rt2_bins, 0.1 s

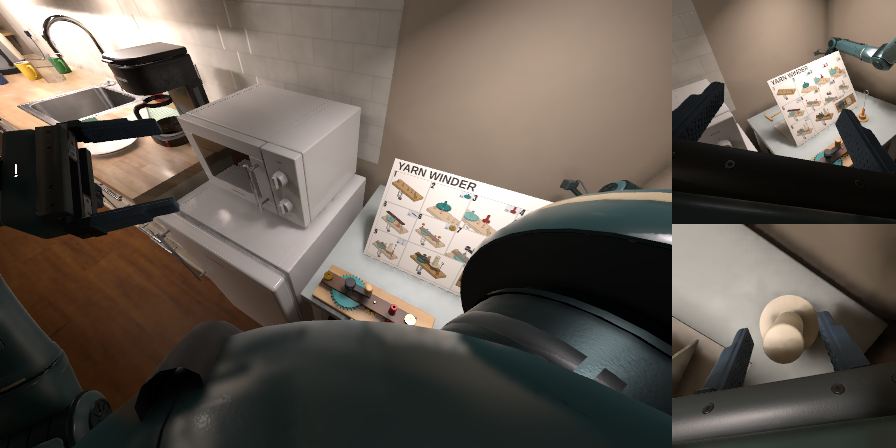R 200 -763 898, 32 -7 -94, -22 -98 -1, 64. L 413 51 1260, -2 -100 -7, -92 4 -38, 110. Base. Head -28 49. Camera 99 -36 1420, 59 -31 -75, -46 -89 0

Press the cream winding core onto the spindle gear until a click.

0 128 128 123 128 128 128 106 128 128 128 128 128 128 0 128 128 128 128 128
